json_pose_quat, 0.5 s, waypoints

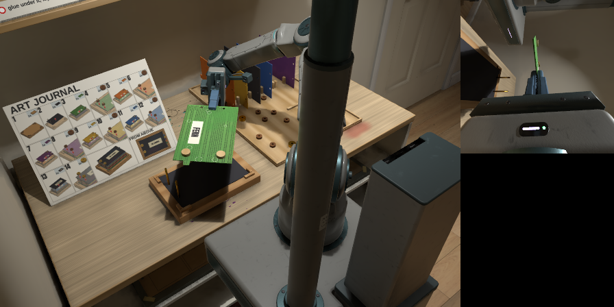R 454 4 224, -77 63 -4, -6 -2 100, 1. Base. Camera -352 448 863, 64 -39 -66, -56 -83 -5
{"arm": {"position": [0.454, 0.004, 0.224], "rotation": [0.280, 0.327, -0.641, -0.635], "gripper": 0.001}, "base": [0.000, 0.000, 0.000]}

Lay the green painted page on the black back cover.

{"arm": {"position": [0.446, 0.063, 0.189], "rotation": [0.348, 0.552, -0.606, -0.454], "gripper": 0.000}}
